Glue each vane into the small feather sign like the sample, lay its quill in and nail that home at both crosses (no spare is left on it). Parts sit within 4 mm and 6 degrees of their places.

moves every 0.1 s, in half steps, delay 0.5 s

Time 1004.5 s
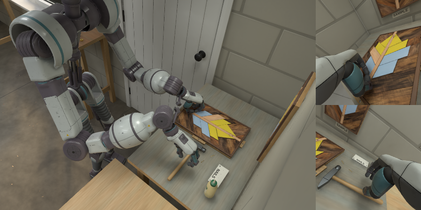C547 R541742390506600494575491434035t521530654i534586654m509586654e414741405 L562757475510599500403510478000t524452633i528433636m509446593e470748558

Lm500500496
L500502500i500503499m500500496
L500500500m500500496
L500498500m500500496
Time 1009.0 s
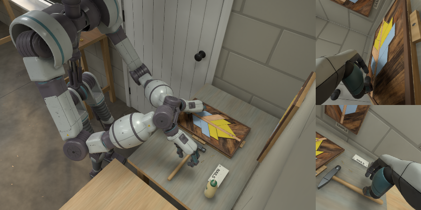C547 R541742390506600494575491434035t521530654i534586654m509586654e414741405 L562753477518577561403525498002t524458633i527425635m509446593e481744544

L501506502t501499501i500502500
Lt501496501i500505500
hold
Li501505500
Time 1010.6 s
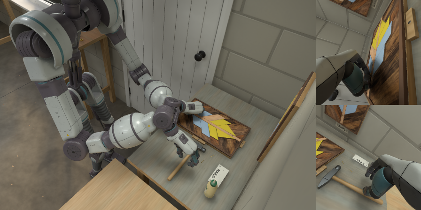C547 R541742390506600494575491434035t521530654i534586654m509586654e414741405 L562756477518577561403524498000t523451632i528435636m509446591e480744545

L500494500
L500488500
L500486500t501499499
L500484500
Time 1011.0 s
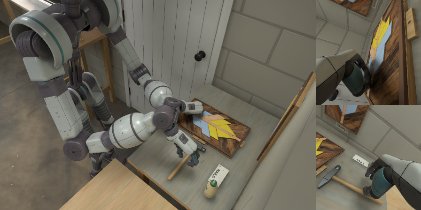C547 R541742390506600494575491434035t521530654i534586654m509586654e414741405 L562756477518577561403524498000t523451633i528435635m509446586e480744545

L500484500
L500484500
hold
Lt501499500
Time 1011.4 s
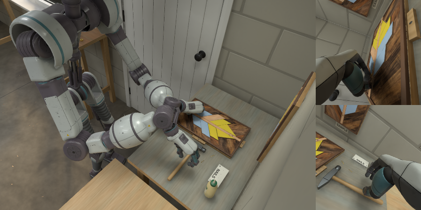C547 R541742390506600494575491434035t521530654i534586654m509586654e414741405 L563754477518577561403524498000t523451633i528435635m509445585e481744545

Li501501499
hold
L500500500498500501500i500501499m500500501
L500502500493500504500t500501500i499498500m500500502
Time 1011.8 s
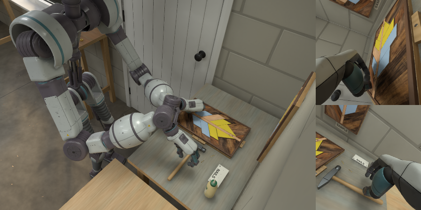C547 R541742390506600494575491434035t521530654i534586654m509586654e414741405 L562751477518577561403524498000t524452632i528435635m509445585e482743544

L500506500488498508500t500505500i499493500m500500505
L500510500483498511500t500507500i499490500m500500507
L500512500479498515500
L501510502483498513500
L502506501488498508500
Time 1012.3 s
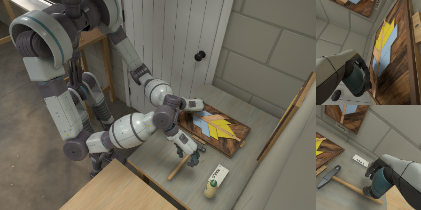C547 R541742390506600494575491434035t521530654i534586654m509586654e414741405 L562751477518578560403524498000t524452633i528435635m509445585e481744544

L502504499493500504500t500500501
hold
hold
hold
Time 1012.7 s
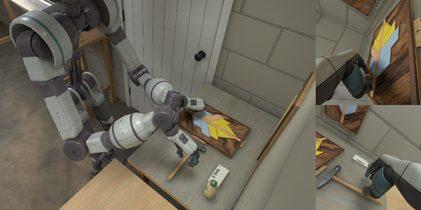C547 R541742390506600494575491434035t521530654i534586654m509586654e414741405 L562753477510586550401515494003t524458633i527425635m509446592e478745543

L500504500
L500510500e502500506
L498514499498500501500i500501500e500500506
L499512498
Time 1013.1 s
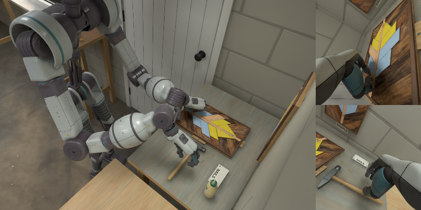C547 R541742390506600494575491434035t521530654i534586654m509586654e414741405 L562754477507588546401512493003t524459634i527424635m509445593e477745543

L500508500
Lt501500500
hold
Lt501499500i500502500
Lt501496500i500505500
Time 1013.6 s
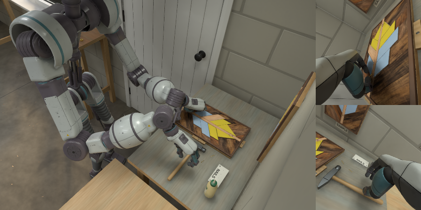C547 R541742390506600494575491434035t521530654i534586654m509586654e414741405 L562756476507589546401511493003t524458633i527425635m509445593e477745544

hold
Li501505500
Lt500497500i500505500
Lt500497500
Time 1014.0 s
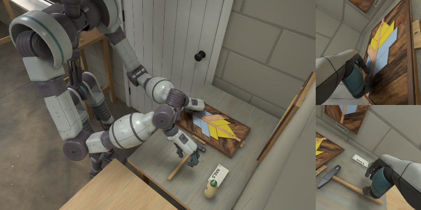C547 R541743390506600494575491434035t521530654i534586654m509586654e414741405 L562756476507589545401511493002t523458633i527425635m509445593e477745544

Lt500497500i500504500
Lt500497500
Lt500501500i500500501
Lt500499499i500502499m500500499
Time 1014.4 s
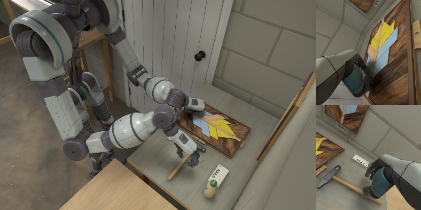C547 R541743390506600494575491434035t521530654i534586654m509586654e414741405 L562756476507589545401511493000t524454633i527430635m509445593e477745544

Lt501497498i501504498m500501496
Lt501496498i501505498
Lm500500496
Lt500500501i500501500m500500496
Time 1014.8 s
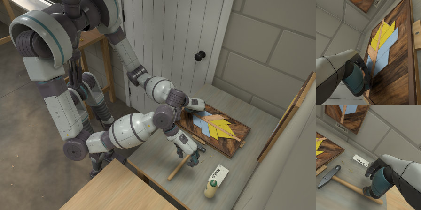C547 R541743390506600494575491434035t521530654i534586654m509586654e414741405 L562756476507589545401512493000t524451633i528433635m509445593e477745544

Lt500500501m500500496
Lt500499500m500500497
Lt500499499
L498502501i500501500m500499500
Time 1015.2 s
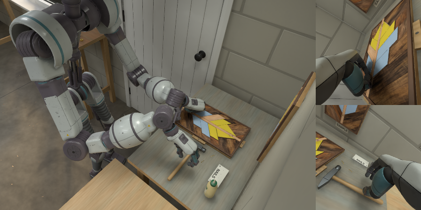C547 R541742390506600494575491434035t521530654i534586654m509586654e414741405 L562756476507589545401512493000t524450632i528434634m509446589e477745544

L498498501
L501494502m500500501
L501490502
L500486500
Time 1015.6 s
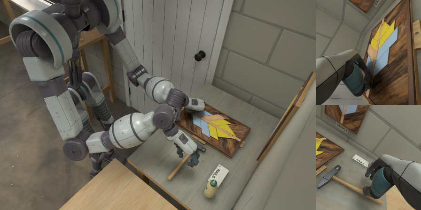C547 R541742390506600494575491434035t521530654i534586654m509586654e414741405 L562756476507589545401512493000t524451633i528434634m509446584e477745544

L500486500
L500484500
L500484500
L500490500
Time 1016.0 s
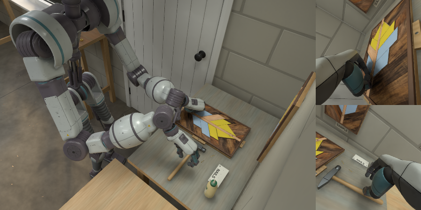C547 R541742390506600494575491434035t521530654i534586654m509586654e414741405 L562755477507589545401511493000t524451632i528434635m509445585e477745544

hold
hold
hold
L500502500493498498500
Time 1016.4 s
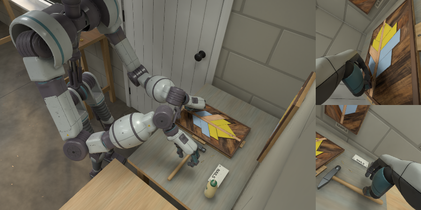C547 R541742390506600494575491434035t521530654i534586654m509586654e414741405 L562752477507589545401511493000t524451632i528434635m509446585e478745543

L500502500483498499500t500501500i500499500m500500501
L501504502477498499500t500504500i499495500m500501504
L501506502472500496500t500507501i499492501m500502505
L501508502470500496500m500501505
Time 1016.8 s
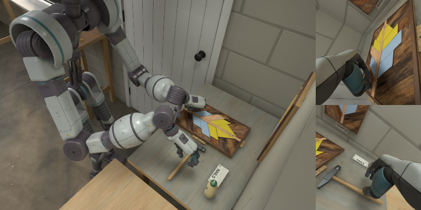C547 R541742390506600494575491434035t521530654i534586654m509586654e414741405 L562751477507589546401511493000t524451632i528434635m509446585e479745543

L501506502468498497500m499499504e466512527
L501506502468498497500e481506541
L501508504472498496500e493502552
L501508504478500496500e491504540
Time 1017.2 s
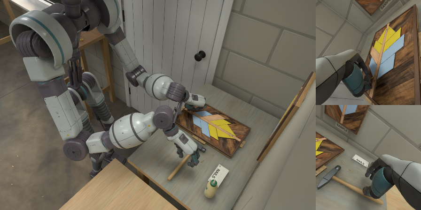C547 R541742390506600494575491434035t521530654i534586654m509586654e414741405 L562752476508595531401512490000t524455633i527429635m509447589e473747545

L501504502483500499500e486506523
hold
hold
L500502500500500500500
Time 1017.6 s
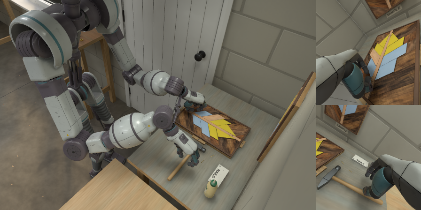C547 R541742390506600494575491434035t521530654i534586654m509586654e414741405 L563754476511599509402512486002t524458633i527425636m508446592e469748553

hold
L500502500
L498508501
L500516500
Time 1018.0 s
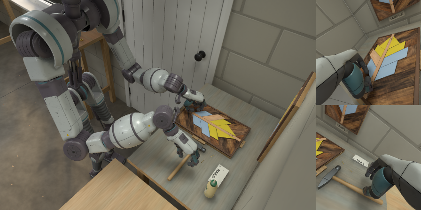C547 R541742390506600494575491434035t521530654i534586654m509586654e414741405 L563754475511599502402512485002t524458633i527425636m508446593e467749555

L500518500
L500516500
L500510500
hold
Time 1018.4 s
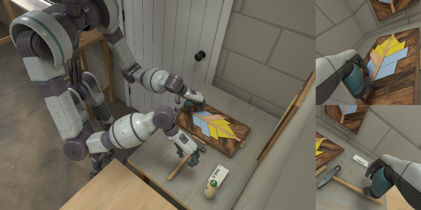C547 R541742390506600494575491434035t521530654i534586654m509586654e414741405 L563755475511599502402512485002t524458633i527425636m508446593e467749555

Lt500497501i500504500
Lt500495501i500506500
Li501506500
Li501505500
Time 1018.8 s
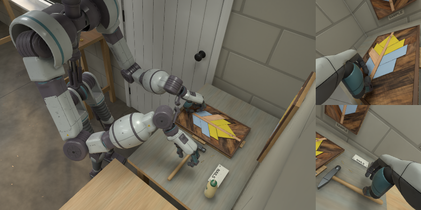C547 R541742390506600494575491434035t521530654i534586654m509586654e414741405 L563757475511599502402512485001t524457632i527425636m508446593e466749556

Lt500498501i500505500
Lt500498501
Lt500497500i500502500
Lt500501500
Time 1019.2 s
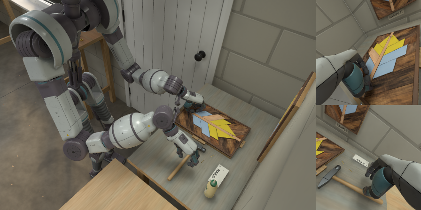C547 R541743390506600494575491434035t521530654i534586654m509586654e414741405 L563757475511599501402512485000t524453632i527430635m508446593e466749556

Lt501499499i501503499m500500498
Lt501498499i501504499m501501496
hold
Li500503499m500500496
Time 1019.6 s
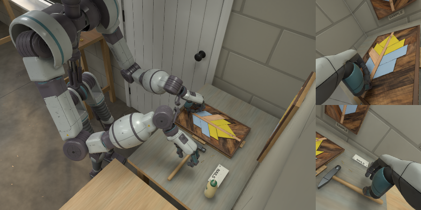C547 R541743390506600494575491434035t521530654i534586654m509586654e414741405 L563757475512599501402512485000t524451633i528434635m508446593e466749556

Lm500500496
L499504498m500500496
L500502500m500500496
L500498500m500500497
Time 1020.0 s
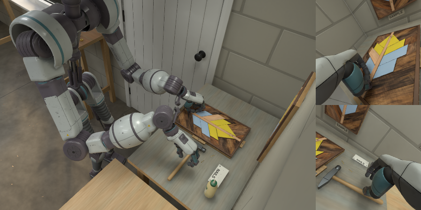C547 R541742390506600494575491434035t521530654i534586654m509586654e414741405 L563757476512599501402512485000t524451632i528435635m509447589e466749556

L500494500m500499497
L499490498
L500488500m500498498
L500492500m500499499
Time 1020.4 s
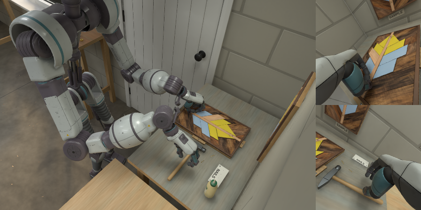C547 R541743390506600494575491434035t521530654i534586654m509586654e414741405 L563757476511599501402512485000t524451632i528435635m509447584e466749556

hold
hold
hold
hold
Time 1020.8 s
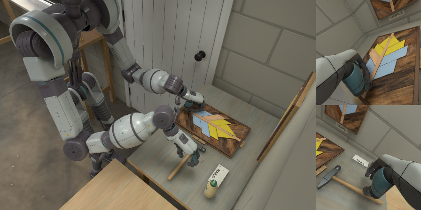C547 R541742390506600494575491434035t521530654i534586654m509586654e414741405 L563755475511599502402512485000t524451633i528435635m509445581e466749555

L499502498500494500500t500499500i500501500m500500501e509496502
L501502496500490500500t500501500i500499500m500501503e517494501
L503502495500490500500t500504500i499494500m500500507e519494501
L501502498500492500500t500507500i499491500m500500507e517494501
L499500498500494500500m500500504e511496501
L500500500m500500503
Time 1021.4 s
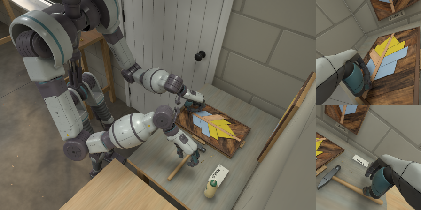C547 R541742390506600494575491434035t521530654i534586654m509586654e414741405 L563755475511599502402512485000t524451633i528435635m509445581e467749555

Lm500501505
hold
hold
L500506500
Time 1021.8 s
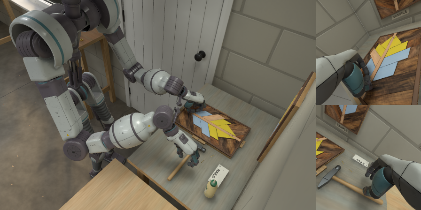C547 R541742390506600494575491434035t521530654i534586654m509586654e414741405 L563755475512599502403512478000t524456633i527428635m509445588e471748555

L500510500
L500512500
L500512500
hold
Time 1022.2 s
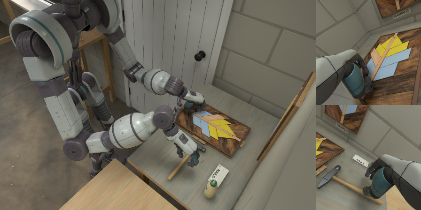C547 R541742390506600494575491434035t521530654i534586654m509586654e414741405 L563755475511599503403512477002t524459633i527425636m509446593e471748555

L501508502
Lt500499502i500502500
Lt500496502i500505500
Lt500496501
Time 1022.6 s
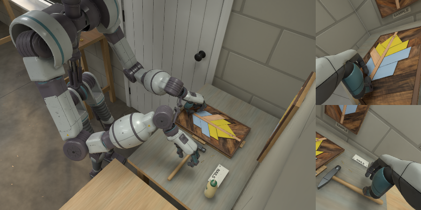C547 R541742390506600494575491434035t521530654i534586654m509586654e414741405 L563757475511599502403512477002t524459633i527425636m509446593e470748556

Lt500497501i501505500
Lt500498501i501505500
Lt500498501i500505500
Lt500497501i500503500
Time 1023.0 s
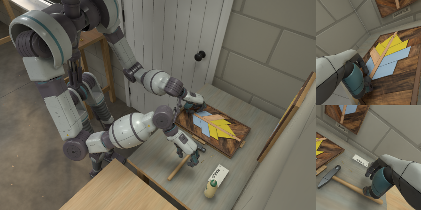C547 R541742390506600494575491434035t521530654i534586654m509586654e414741405 L563757475511599502403512477000t524457632i527426636m509446593e470748556

Lt500497501
Lt500497500
Lt500500499i500502499m500500499
Lt501498499i501504499m500500496
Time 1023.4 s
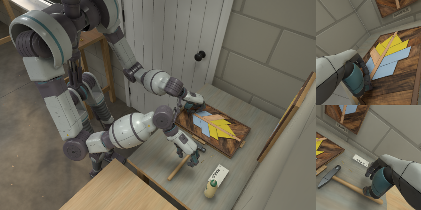C547 R541743390506600494575491434035t521530654i534586654m509586654e414741405 L563757475511599502403512477000t524453633i528433635m509446593e470748556

hold
L500506500m500500496
Li500503499m500500496
L500502500
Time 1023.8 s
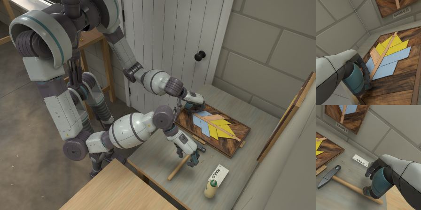C547 R541742390506600494575491434035t521530654i534586654m509586654e414741405 L563757475512599502403512477000t524451633i528434635m509446593e470748556

L500498500m500500496
L500494500m500500496
L500490500
L500488500m500499497
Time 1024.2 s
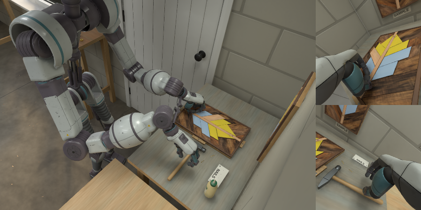C547 R541742390506600494575491434035t521530654i534586654m509586654e414741405 L563757475512599502403512477000t524451633i528435635m509446588e470748556

L500488500
L500492500
hold
hold
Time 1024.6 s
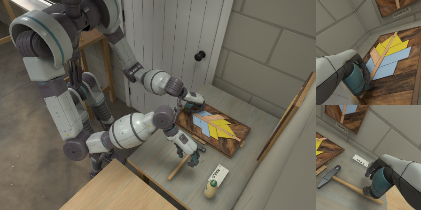C547 R541742390506600494575491434035t521530654i534586654m509586654e414741405 L563756475511599502403512477000t524451633i528435635m509446583e470748555

L499486502492504502500
L499470502482508503500t500499499i500502499
L498458501474512504500m500500502
L493456498470512505500m500500503e492502521
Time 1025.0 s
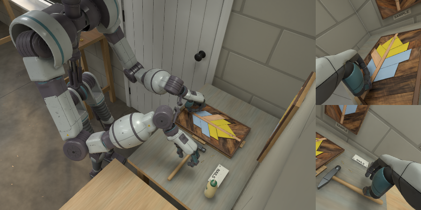C547 R541742390506600494575491434035t521530654i534586654m509586654e414741405 L563754475512599502403512477000t524451633i528435635m509445581e471748555

L489458491468514505500m500500503
L484462482468514505500i500501499m500500502
L480466475466514506500
L476470469466514506500m500500501
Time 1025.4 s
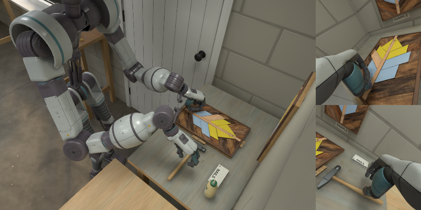C547 R541742390506600494575491434035t521530654i534586654m509586654e414741405 L563750474510599494402509480000t524452633i528435635m509445581e470748557

L474472468468514505500
L474472468468514503500e472508504
L476472468466514504500e486502523
L476474469466514506500e499496538
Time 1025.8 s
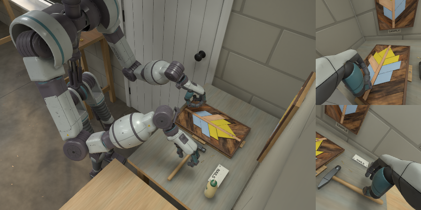C547 R541742390506600494575491434035t521530654i534586654m509586654e414741405 L560741471505595470401502489000t524452633i528435635m509445584e466749559

L474474470466514506500e492498529
L474474468466514506500e479504513
L475474466468512505500e475506501
L475474466468512505500
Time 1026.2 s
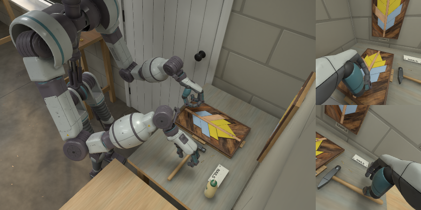C547 R541742390506600494575491434035t521530654i534586654m509586654e414741405 L554734463498585448400497499000t524452633i528435635m509445585e462750561

L475476466466514506500
L475476466466514504500
L475474466466514504500e492500517
L475476464466514506500e508494533
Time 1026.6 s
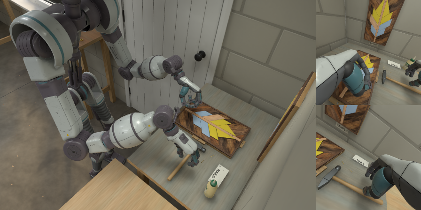C547 R541742390506600494575491434035t521530654i534586654m509586654e414741405 L549727455489570430401495511000t524452633i528435635m509445585e459751564

L477478465466514506500e505496524
L476480461468514505500
L473490450476510503500
L470500436484506503500e497504476
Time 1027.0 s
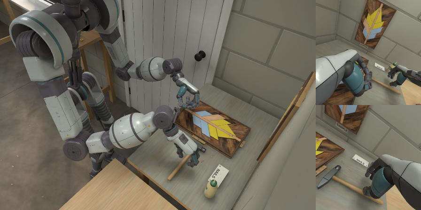C547 R541742390506600494575491434035t521530654i534586654m509586654e414741405 L543721447479551417402496522000t524452633i528435635m509445585e455751565

L473508437e511498488
L479512452e507500489
L489508476498500501500e498502488
L496504493
